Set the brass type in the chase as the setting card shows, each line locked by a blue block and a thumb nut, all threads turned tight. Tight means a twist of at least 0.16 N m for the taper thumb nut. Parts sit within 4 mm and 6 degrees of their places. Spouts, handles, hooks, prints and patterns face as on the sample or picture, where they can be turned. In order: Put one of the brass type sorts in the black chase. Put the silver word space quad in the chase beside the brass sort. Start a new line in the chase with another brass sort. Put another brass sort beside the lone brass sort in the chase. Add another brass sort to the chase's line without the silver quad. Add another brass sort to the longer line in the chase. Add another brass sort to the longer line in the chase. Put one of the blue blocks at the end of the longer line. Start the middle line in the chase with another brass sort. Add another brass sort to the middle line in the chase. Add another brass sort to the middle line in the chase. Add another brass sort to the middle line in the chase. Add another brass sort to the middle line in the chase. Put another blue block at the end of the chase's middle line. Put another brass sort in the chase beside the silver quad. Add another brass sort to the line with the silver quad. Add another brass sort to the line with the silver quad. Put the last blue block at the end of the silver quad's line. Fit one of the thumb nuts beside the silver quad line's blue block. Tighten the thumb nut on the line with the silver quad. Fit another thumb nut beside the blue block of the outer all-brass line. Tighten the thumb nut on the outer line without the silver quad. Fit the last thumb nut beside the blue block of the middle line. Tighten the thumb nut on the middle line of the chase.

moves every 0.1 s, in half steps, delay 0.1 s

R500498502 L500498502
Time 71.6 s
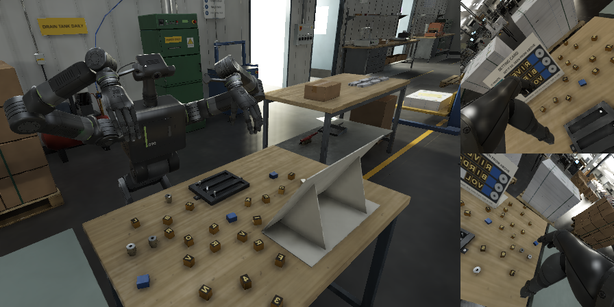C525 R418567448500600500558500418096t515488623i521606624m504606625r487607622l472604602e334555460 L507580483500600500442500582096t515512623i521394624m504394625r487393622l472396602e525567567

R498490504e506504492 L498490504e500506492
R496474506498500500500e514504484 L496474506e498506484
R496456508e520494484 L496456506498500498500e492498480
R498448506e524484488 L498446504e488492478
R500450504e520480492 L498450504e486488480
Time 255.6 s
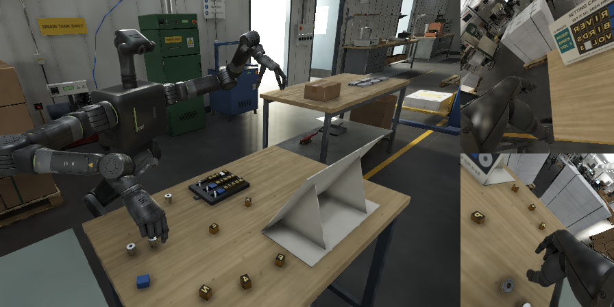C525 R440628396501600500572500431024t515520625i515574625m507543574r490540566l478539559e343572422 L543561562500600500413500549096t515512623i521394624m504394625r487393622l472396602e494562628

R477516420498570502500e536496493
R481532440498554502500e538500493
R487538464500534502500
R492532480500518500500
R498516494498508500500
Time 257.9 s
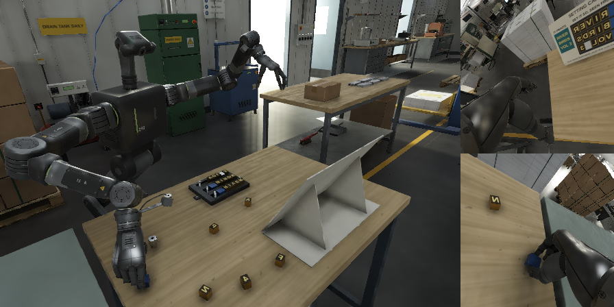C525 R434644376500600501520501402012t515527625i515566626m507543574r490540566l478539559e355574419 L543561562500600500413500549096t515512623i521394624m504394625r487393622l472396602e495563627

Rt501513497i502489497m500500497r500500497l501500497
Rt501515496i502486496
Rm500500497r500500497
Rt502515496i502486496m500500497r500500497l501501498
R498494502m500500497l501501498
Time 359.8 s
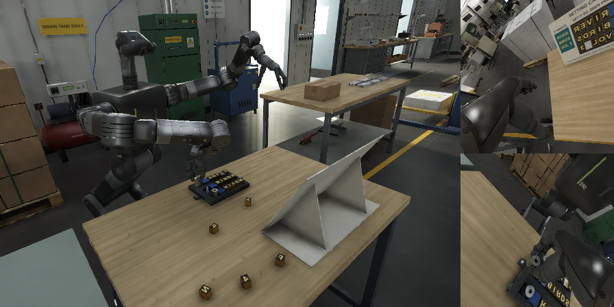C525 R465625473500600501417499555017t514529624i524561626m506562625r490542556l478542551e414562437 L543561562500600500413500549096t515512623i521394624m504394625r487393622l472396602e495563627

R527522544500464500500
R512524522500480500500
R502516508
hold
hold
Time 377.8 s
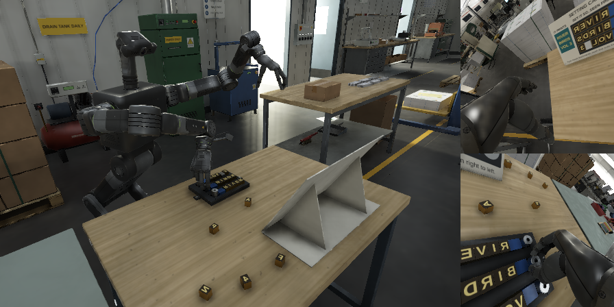C525 R471639482500600500486500401017t515530624i524561625m505562625r490543556l478542551e429561452 L543561562500600500413500549096t515512623i521394624m504394625r487393622l472396602e495563627

R496494498t500510498i499495499m500495498
Rt500499500i499500500m500499500
Ri500501500m500501500
Rt500499500i500502500m500502500
R498498500500482500500t500499500i500502500m500503500
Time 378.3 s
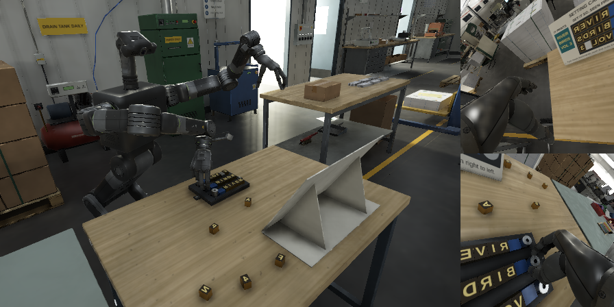C525 R470639482500600500486500401021t515527625i524563626m505563625r490543556l478542551e429561451 L543561562500600500413500549096t515512623i521394624m504394625r487393622l472396602e495563627

R498498500500452500500t500498500i500503500m500504500
R498498498502424500500t500496500i500505500m500505500r500499502l500499501
R498498498502404500500t500497500i500505500m501504500r500498506l500498505e455474457
R498498500500394498500r500499504l500498504
R498498500500390498500r500497504l501499506e433476447
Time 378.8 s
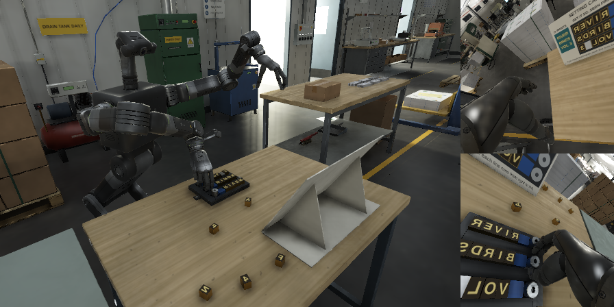C525 R471639482500600501546501411030t515524625i524569626m506569626r490541560l478540554e422557445 L543561562500600500413500549096t515512623i521394624m504394625r487393622l472396602e495563627

R496498500500390500500r500498504
R498498500500390500500l501500504e419488447
R498500500502392500500
R496498500502394500500r500501502e436476473
R498496498502414498500
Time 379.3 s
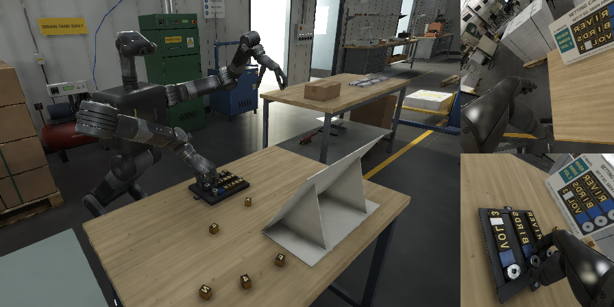C525 R470639482499600500600501492031t515523625i524570626m506569625r490539564l479539559e403553432 L543561562500600500413500549096t515512623i521394624m504394625r487393622l472396602e495563627

R500496498502446498500
R500498500502468500500
R500498500500476500500
R500498498500476500500
R496498500500476500500
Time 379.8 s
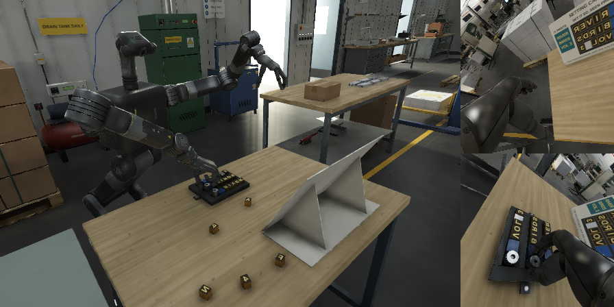C525 R470639482499600500594501535031t515523625i524570626m506569625r490540566l479539560e398545432 L543561562500600500413500549096t515512623i521394624m504394625r487393622l472396602e495563627

R496498500500476500500e521460532
R498498500500476500500e516478520
R502496498500476498500
R498500500500468500500
R496500500500456500500
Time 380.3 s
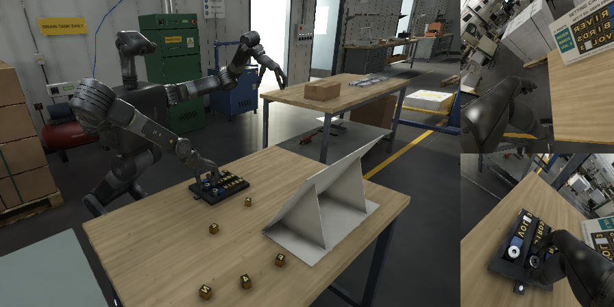C525 R471639482500600500583500556031t515523625i524570626m506569625r490540566l479539560e401540436 L543561562500600500413500549096t515512623i521394624m504394625r487393622l472396602e495563627

R494500496500446500500
R496498498500444500500
R498496500500434500500
R498496502500416500500
R498498500502404498500e554548521
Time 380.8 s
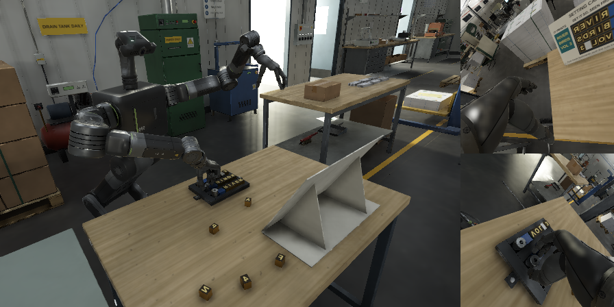C525 R470639482499600499543501590031t515523625i524570626m506569625r490540566l479539560e397564426 L543561562500600500413500549096t515512623i521394624m504394625r487393622l472396602e495563627

R498500500502396498500
R498500500500392500500e583524550
R498498502498390500500
R498498502498390500500e581504565
R496500500498388500500
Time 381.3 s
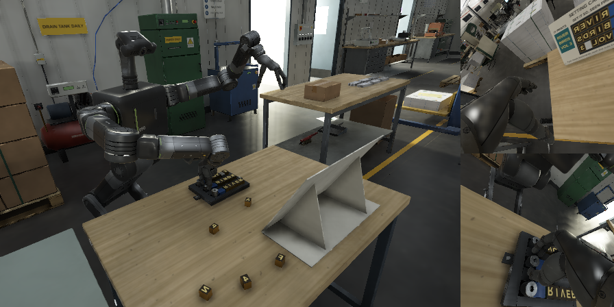C525 R471639482500600501449500586031t515523625i524570626m506569625r490540566l479539560e414573436 L543561562500600500413500549096t515512623i521394624m504394625r487393622l472396602e495563627

R498498498498388498500e565492565
R498498498498388498500
R498498496496396500500e541486551
R498498496496410500500
R498498498498434500500
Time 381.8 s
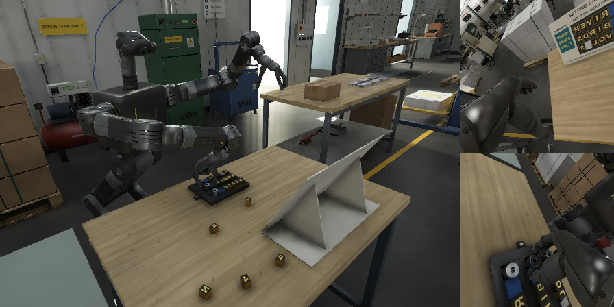C525 R470639482500600500400500504031t515523625i524570626m506569625r490540566l479539560e429572451 L543561562500600500413500549096t515512623i521394624m504394625r487393622l472396602e495563627

R498498498498466500500
hold
hold
R498498500500500498500t500502500i500497500m500498500
R498500500t500506500i500494500m500495500
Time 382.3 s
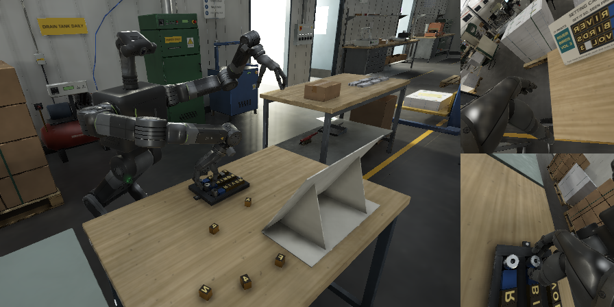C525 R471639482500600500402500482030t515524625i524569626m506569625r490540566l479539560e432571454 L543561562500600500413500549096t515512623i521394624m504394625r487393622l472396602e495563627

Ri500494500m500495500
Rt500505500i500494500m500495500
Rt500505500i500494500m500495500
Rt500501499i500498499m500499499
Rt501509497i499495498m500496498r500500499l500500499
R498498500502506500500t502518494i498491497m500492496r500500497l500500497
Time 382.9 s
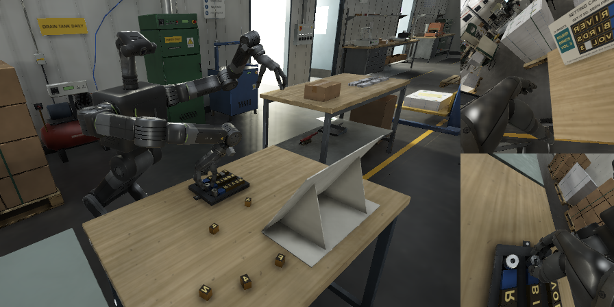C525 R471639482500600500402500482019t515528625i524563626m506564626r490540566l479539560e431571453 L543561562500600500413500549096t515512623i521394624m504394625r487393622l472396602e495563627

R498498500500530500500t502523492i498488496m500489495e496500496
R496496500500558500500r500500497l501500497
R496496500500584498500r500500497l501501498e481510472
R496496500500602498500t503522493l501501498
R498496500500610500500t504522493r500500497l500500498e453508447
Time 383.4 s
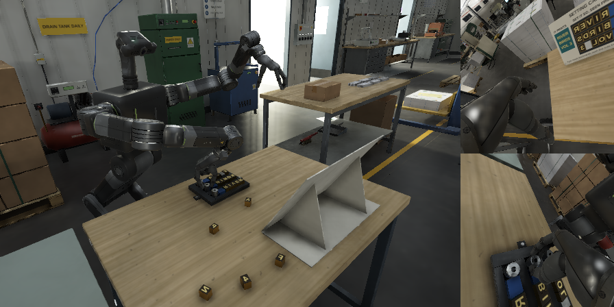C525 R471639482501600499405501530016t514531624i525561625m507563625r490540561l479540555e427573447 L543561562500600500413500549096t515512623i521394624m504394625r487393622l472396602e495563627

R498496500502610500500
R498496500500610500500r500501497l500500498e433496439
R498496500500610498500
R498496500500608498500e423486445
R498496500502610498500r499501499l500501498
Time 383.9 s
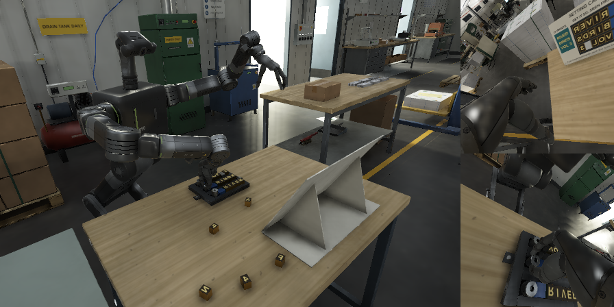C525 R471639482500600499476501597016t515531624i525561625m507563625r491541558l479540553e408572432 L543561562500600500413500549096t515512623i521394624m504394625r487393622l472396602e495563627

R498496500500608500500e425466461
R498496500500602500500
R500496500500582498500t505522492m499489496r500501499l500501500e462446489
R500496500500562498500
R500496500500552500500
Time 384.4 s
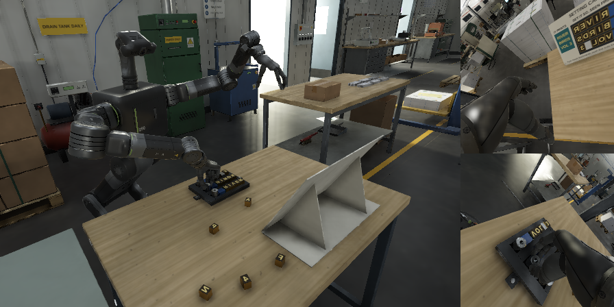C525 R470639482499600499555501583016t514531624i525561625m507563625r490542557l478541551e396563426 L543561562500600500413500549096t515512623i521394624m504394625r487393622l472396602e495563627

R500498500500550500500e512418526
R500498500500546498500
R498496500500540500500
R498496500500534502500e514460524
R498498502500534500500
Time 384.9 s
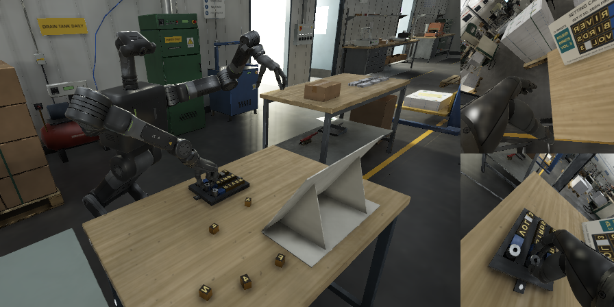C525 R470639482500600499585501553016t516531624i525562625m506562625r490542556l478542551e400543434 L543561562500600500413500549096t515512623i521394624m504394625r487393622l472396602e495563627

R498496500502534498500e479548468
R498496500502534498500e481558468
R498496500500534500500e488554476
R498498500498548502500e498558482 Le500498498
R500498500500574500500
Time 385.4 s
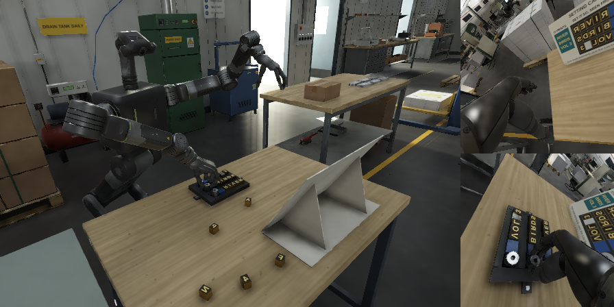C525 R470639482499600500598501520016t516531624i525562625m506562625r490542556l478542551e397556428 L543561562500600500413500549096t515512623i521394624m504394625r487393622l472396602e495563627

R498496500500596498500e546534513
R500496500500606500500 Le500498500
R500496500500610500500
R500496500498610500500e585512556
R498496498498610500500e585508568
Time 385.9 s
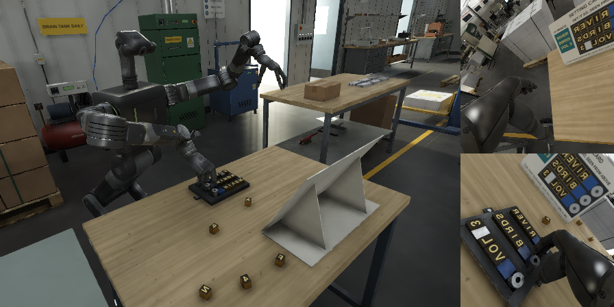C525 R470639482500600501582501443016t516530624i525562625m506562625r490542556l478542551e409562434 L543560562500600500413500549096t515512623i521394624m504394625r487393622l472396602e494562627

R500496498498612502500e575508565
R500496498500606502500e559514557
R498496498500590502500e543500549
R498496498500568500500e529490537
R498496498500536500500
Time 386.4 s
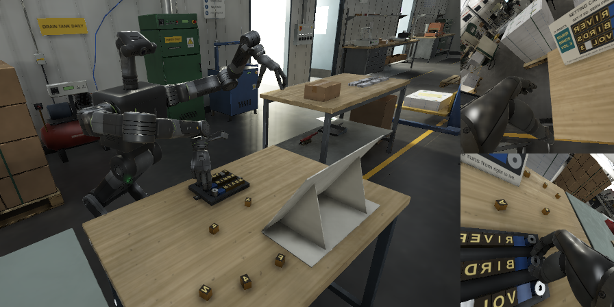C525 R471639482500600501501501400016t515530624i525561625m506562625r490542556l478542551e427564448 L543561562500600500413500549096t515512623i521394624m504394625r487393622l472396602e495563627

hold
hold
hold
R498494498t502514496i498493498m500494498
Rt500502500i500499500m500499500
Rt500499500i500501500m500501500
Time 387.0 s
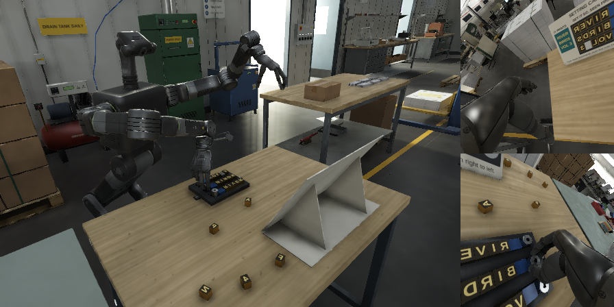C525 R471639482500600501486501401017t515530624i525562625m506562625r490542556l478542551e428564450 L543561562500600500413500549096t515512623i521394624m504394625r487393622l472396602e495563627

R498496500500496500500t500499500i500501500m500501500
R498498500500470500500t500499499i500502499m500502499
R498500500500440500500t500499500i500503500m500503500
R496500498500414500500t500495500i500507500m500506500r500499502l500499502e467474469
R496498498500400500500m500505500r500499504
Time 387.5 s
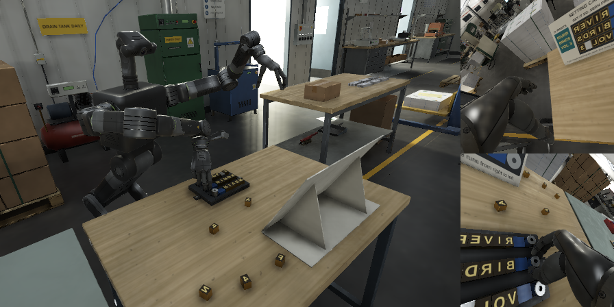C525 R471639482500600500525500403026t515526624i525566625m506567625r490542557l478542552e424560446 L543561562500600500413500549096t515512623i521394624m504394625r487393622l472396602e495563627

R496498500500392500500t500497500i499504500r500499503l501498505
R496498500502390500500t501500500i499501500r500499506l500499504e425482441
R498498500502390500500t500501500l500500503
R498500500502390500500r500499504l500500502e417488448
R498500500500394500500r500500502
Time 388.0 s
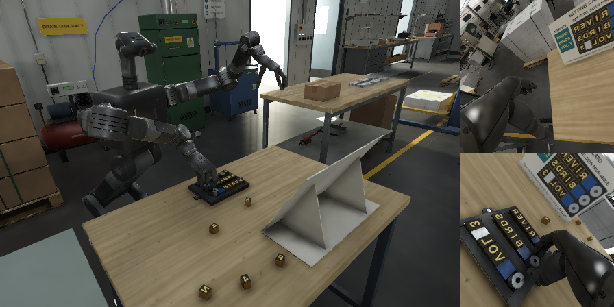C525 R471639482499600500592501460031t515524624i524570625m506570625r490540564l478540557e409556434 L543561562500600500413500549096t515512623i521394624m504394625r487393622l472396602e495563627

R498498500500400498500r500500502l501500501e446474479
R498498498502422498500l501500501
R500496498502450500500
R498498500502466500500l500499501
R498498500502468500500
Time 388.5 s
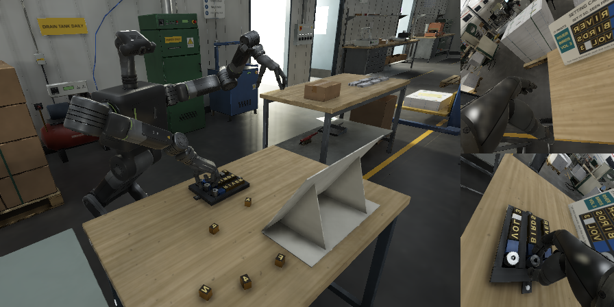C525 R470639482499600500595501530031t515524624i524570625m506570625r490540566l479540558e397550430 L543561562500600500413500549096t515512623i521394624m504394625r487393622l472396602e494563627

R498498498500468500500l500499501
R500498498500470500500e516464524
R500498500500470500500
R500498500500462500500
R498498500500454500500e469604445
